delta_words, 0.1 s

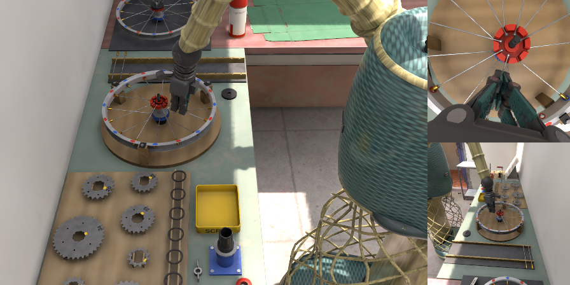R -113 1031 1163, -15 99 7, 37 0 93, 1. Base. Camera 1130, 0 72 70, 100 0 0

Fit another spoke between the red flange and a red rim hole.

R down 1 open 11 B500500500
